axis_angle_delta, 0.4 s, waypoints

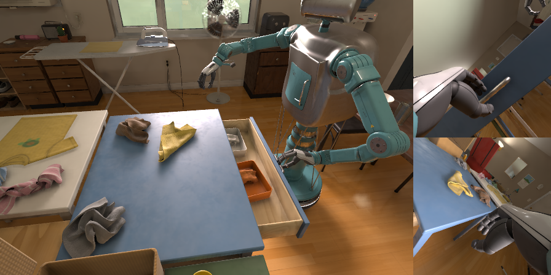R 587 -197 219, 16 7 -98, 90 41 17, 24, tips 15 27 125, 21 67 125, 4 67 125. L 310 305 44, 82 0 -57, -57 0 -82, 34, tips 15 -22 124, 21 -71 125, 4 -72 125. Base. Camera 782 958 785, -13 -77 -63, -99 16 1

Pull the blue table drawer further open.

right gripper: 2.4; thumb: 0.0 0.0 0.0; index: 0.0 0.0 0.0; middle: 0.0 0.0 0.0
left position: 0.7 0.0 -0.5; rotation: 0.34 0.94 0.10 0.2; gripper: 3.4; thumb: 0.0 0.0 0.0
base: 0.0 0.0 0.0
